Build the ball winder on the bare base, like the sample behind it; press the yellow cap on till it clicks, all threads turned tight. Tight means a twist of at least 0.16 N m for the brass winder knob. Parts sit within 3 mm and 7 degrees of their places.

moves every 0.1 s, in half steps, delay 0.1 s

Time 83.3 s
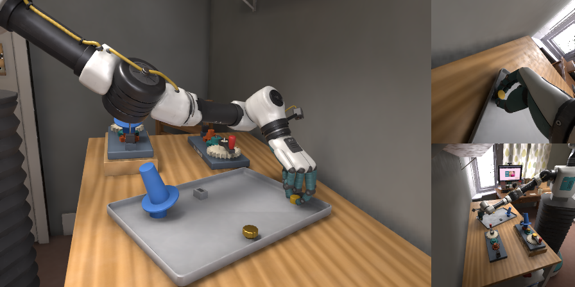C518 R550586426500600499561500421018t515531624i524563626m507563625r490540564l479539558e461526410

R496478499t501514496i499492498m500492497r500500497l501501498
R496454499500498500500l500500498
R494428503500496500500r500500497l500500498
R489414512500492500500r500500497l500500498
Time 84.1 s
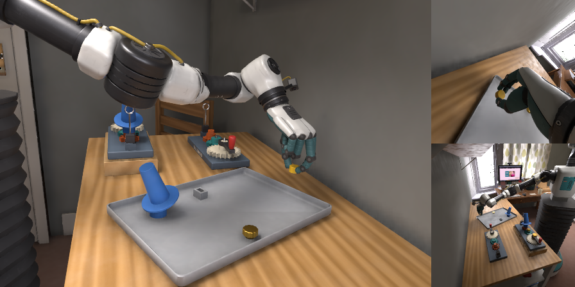C518 R547565432501600499572499431017t515531624i524562626m507563625r490540558l478540553e468511393

R451472580501444501500r500501499l500501499
R449486586500440500500
R451490583500440500500
R453492584501440501500r499502499
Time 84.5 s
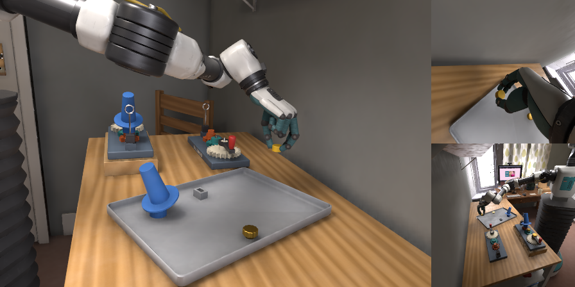C518 R538560449501600499593499463017t515531624i524562626m507563625r490541557l478542551e470502388

R453490584501440501500
R451492586501438501500
R451490586500438500500
R451492586500440500500
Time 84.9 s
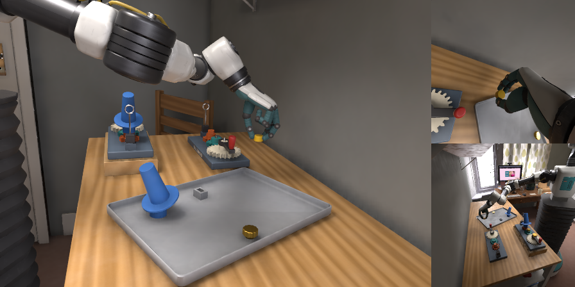C518 R528559465500600499600500505017t515531624i524562626m507563625r490543556l478542551e468510390

R451492586500440500500
R451492586500440500500
R453492584500440500500
R453492584501440501500
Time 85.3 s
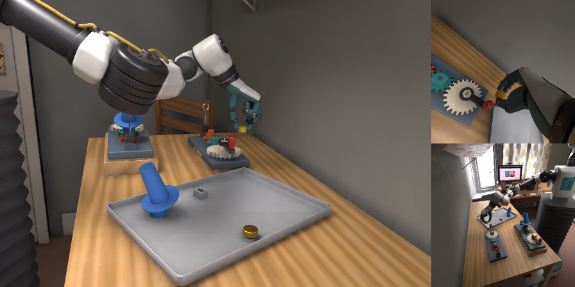C518 R519558482500600499589500545017t515531624i524562626m507563625r490543556l478542551e463523400

R453492584501438501500
R453492581501440499500
R455494578501444499500
R459502568500450500500
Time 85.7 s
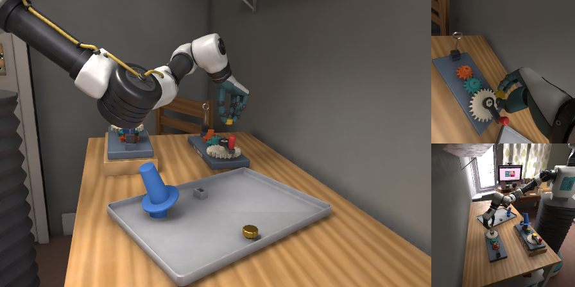C518 R510557499500600500563500577017t515531624i524562626m507563625r490543556l478542551e458531413

R466518555500458500500
R476538538500470500500
R485550522500484500500
R493546507501494499500
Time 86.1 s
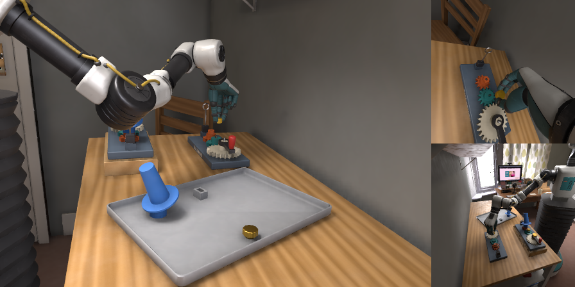C518 R504563510500600499541501591017t515531624i524562626m507563625r490543556l478542551e453535423

R494532500501498499500
R497516497
R499504499
hold
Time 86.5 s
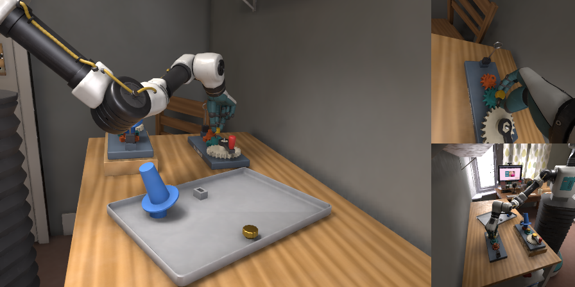C518 R504569511500600500540500592017t515531624i524562626m507563625r490543556l478542551e451536423

hold
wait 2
R497504500
R497514500499500499500t502515495m499493498
R497518500
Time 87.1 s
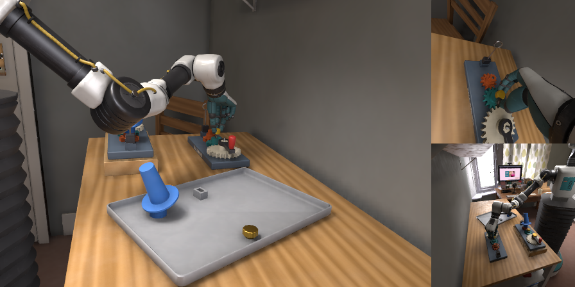C518 R504570511500600500540500592017t515531624i524562626m507563625r490543556l478542551e451537423

R497512500499500499500
hold
hold
R499498499
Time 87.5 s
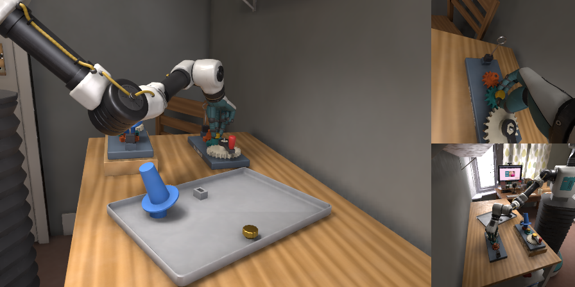C518 R504573511501600499540501592017t516531624i524562626m506562626r490543556l478542551e450538424

hold
hold
Rt501508498i499496499m500497499
R497496500t499500500i500499500m500499500
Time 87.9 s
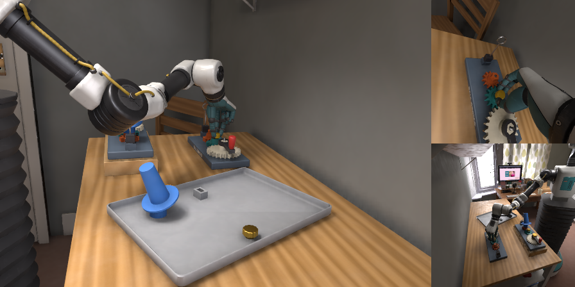C518 R504573511501600499540501592017t516531624i524562626m506562626r490543556l478542551e450538424

Rt500498500i500502500m500502500
Rt500496500i500504500m500504500
Rt500491500i500512500m500511500r500499502l500500501
Rt500491500i500510500r501497503l500500503
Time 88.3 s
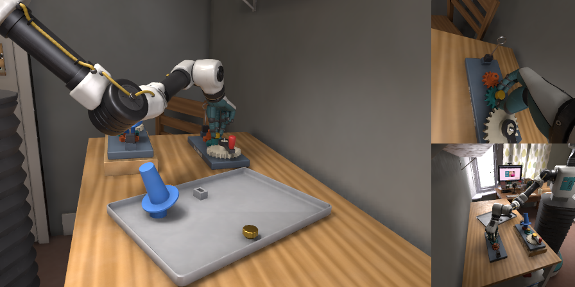C518 R504573511501600499540501592028t516525624i524568626m506568626r490543556l478542552e450538424

Rt500495500r500498506l501498505
Ri500501500m500501500r500499504l500499503
Rl501498503
Rr500500502l501499503
